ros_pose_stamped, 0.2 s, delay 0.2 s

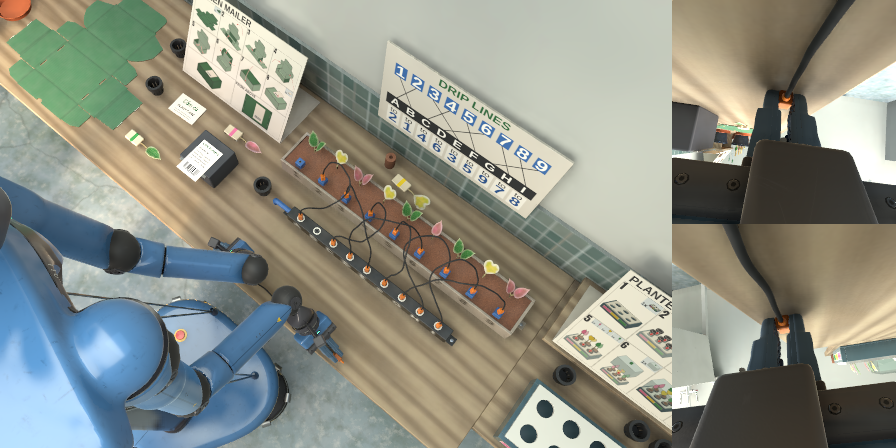R 333 -379 19, -4 -71 -71, 100 -6 0, 11. L 354 53 19, 2 71 -71, -100 4 0, 11. Base. Camera 184 -508 1510, 27 23 -94, 64 -77 0
right_pose: {position: {x: 0.3333, y: -0.3792, z: 0.0194}, orientation: {x: 0.672, y: 0.634, z: -0.277, w: 0.264}}
right_gripper: {position: 0.0108}
left_pose: {position: {x: 0.3540, y: 0.0528, z: 0.0194}, orientation: {x: -0.641, y: 0.665, z: 0.267, w: 0.275}}
left_gripper: {position: 0.0109}
base: {forward: 0.0000, left: 0.0000, turn_left: 0.000}

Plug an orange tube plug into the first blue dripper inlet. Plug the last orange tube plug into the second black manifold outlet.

right_pose: {position: {x: 0.3361, y: -0.3781, z: 0.0436}, orientation: {x: 0.691, y: 0.630, z: -0.252, w: 0.248}}
right_gripper: {position: 0.0000}
left_pose: {position: {x: 0.3637, y: 0.0545, z: 0.0411}, orientation: {x: -0.660, y: 0.662, z: 0.244, w: 0.257}}
left_gripper: {position: 0.0000}
